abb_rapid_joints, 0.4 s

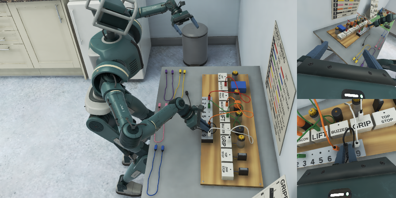R joints 70 66 -89 123 -147 62 -107, 494 -266 62, 67 -1 -74, -1 -100 0, 12. L joints -45 68 55 110 -46 63 -61, 391 377 224, 53 -76 -39, -82 -57 1, 110. Torso joints 308. Base. Camera 473 -1379 1293, -16 72 -67, 99 12 -11
T_ROB_R: MoveAbsJ [69.6,66.3,-88.9,123.3,-147.2,61.9,-106.9], vmax, fine, tool0;
T_ROB_R: g_MoveTo 12.0;
T_ROB_L: MoveAbsJ [-44.7,68.1,55.0,109.9,-46.1,63.4,-61.1], vmax, fine, tool0;
T_ROB_L: g_MoveTo 110.0;
Set_torso [308.4];
Set_base [0.0,0.0,0.0];

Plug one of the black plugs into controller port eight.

T_ROB_R: MoveAbsJ [69.9,66.3,-88.7,123.3,-146.5,62.0,-107.3], vmax, fine, tool0;
T_ROB_R: g_MoveTo 0.2;
Set_base [-0.1,0.0,0.0];
